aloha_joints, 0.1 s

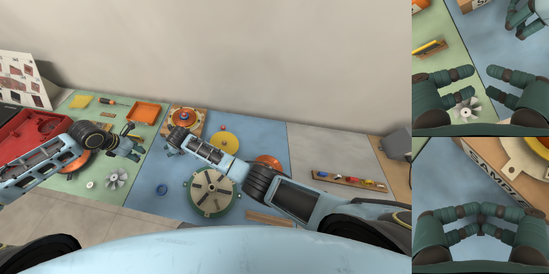R joints 32 -10 -57 64 10 -70 119, 488 112 24, 34 17 -93, 45 -89 1, 0, tips 19 -7 108, 19 7 108, -19 10 110, -19 -9 110. L joints 18 68 -38 118 63 -64 89, 435 262 115, 26 -23 -94, -65 -76 0, 14, tips 19 15 109, 19 -15 109, -19 -16 109, -19 16 109. Torso joints 786. Base. Head -4 57. Camera 124 -2 672, 54 -4 -84, -6 -100 0
[0.306, 1.183, -0.659, 2.058, 1.094, -1.119, 1.562, 0.13, 0.019, 0.015, 0.109, 0.019, -0.015, 0.109, -0.019, -0.016, 0.109, -0.019, 0.016, 0.109, 0.560, -0.168, -0.989, 1.109, 0.182, -1.221, 2.081, 0.00, 0.019, -0.007, 0.108, 0.019, 0.007, 0.108, -0.019, 0.010, 0.110, -0.019, -0.009, 0.110, 0.786, 0.000, 0.000, 0.000, -0.064, 0.995]

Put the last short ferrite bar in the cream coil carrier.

[0.306, 1.185, -0.658, 2.061, 1.095, -1.121, 1.564, 0.12, 0.019, 0.016, 0.109, 0.019, -0.015, 0.109, -0.019, -0.016, 0.109, -0.019, 0.016, 0.109, 0.455, -0.023, -1.038, 1.480, 0.118, -1.425, 2.182, 0.00, 0.019, -0.006, 0.108, 0.019, 0.006, 0.107, -0.019, 0.007, 0.107, -0.019, -0.006, 0.107, 0.785, 0.000, 0.000, 0.000, -0.061, 0.996]
